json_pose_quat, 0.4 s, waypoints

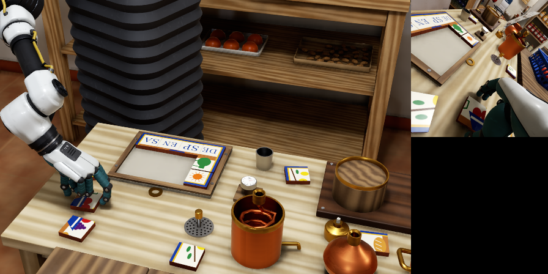R 346 -559 787, 0 0 -100, 91 42 0, 70, tips 15 4 124, 24 89 125, 6 89 125, -10 40 66, -22 39 59. Base. Camera 1154 -1146 1579, -52 65 -56, 78 62 0
{"arm": {"position": [0.346, -0.559, 0.787], "rotation": [0.001, 0.537, 0.843, -0.002], "gripper": 0.070, "thumb": [0.015, 0.004, 0.124], "index": [0.024, 0.089, 0.125], "middle": [0.006, 0.089, 0.125], "ring": [-0.010, 0.040, 0.066], "little": [-0.022, 0.039, 0.059]}, "base": [0.000, 0.000, 0.000]}

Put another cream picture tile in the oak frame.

{"arm": {"position": [0.348, -0.559, 0.774], "rotation": [0.001, 0.538, 0.843, -0.002], "gripper": 0.057, "thumb": [0.015, 0.012, 0.124], "index": [0.024, 0.082, 0.125], "middle": [0.006, 0.082, 0.125], "ring": [-0.010, 0.040, 0.065], "little": [-0.021, 0.039, 0.059]}}
